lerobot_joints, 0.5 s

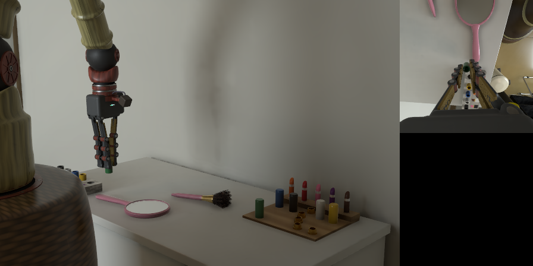R joints -37 23 35 84 -1 37 -61, 504 349 99, 1 -1 -100, -99 -15 0, 18. Torso joints 248. Base. Camera -308 -874 477, 67 71 -21, 73 -69 -1
{"j1.pos": -36.7, "j2.pos": 23.5, "j3.pos": 35.2, "j4.pos": 84.4, "j5.pos": -1.4, "j6.pos": 36.9, "j7.pos": -60.7, "grip.pos": 14, "t1.pos": 247.9, "forward.pos": 0.0, "left.pos": 0.0, "turn_left.pos": 0.0}

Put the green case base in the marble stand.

{"j1.pos": -42.1, "j2.pos": 28.2, "j3.pos": 34.9, "j4.pos": 80.4, "j5.pos": -0.4, "j6.pos": 35.8, "j7.pos": -56.6, "grip.pos": 6, "t1.pos": 247.9, "forward.pos": -0.1, "left.pos": 0.1, "turn_left.pos": 0.0}
